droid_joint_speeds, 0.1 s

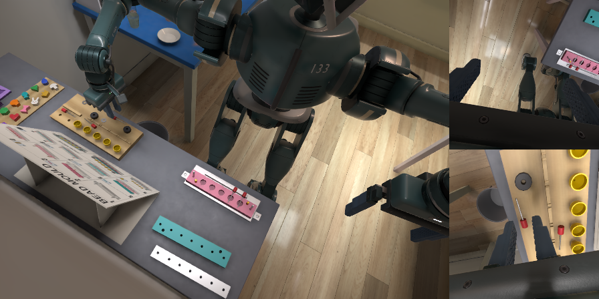R joints 103 111 -109 126 -98 87 -65, 253 -461 84, -1 0 -100, 99 -15 -1, 23. L joints 128 49 -98 98 118 -107 51, 416 241 359, 0 1 -100, 0 -100 -1, 110. Torso joints 364. Base. Camera 635 -37 773, -50 -6 -86, -34 93 13

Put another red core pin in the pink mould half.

[-0.08, 0.05, -0.14, -0.10, -0.07, -0.28, -0.16, 0.80, 0.00, 0.00, 0.00, 0.01, 0.00, 0.00, 0.00, 0.00, 0.000, 0.000, 0.000, 0.00]
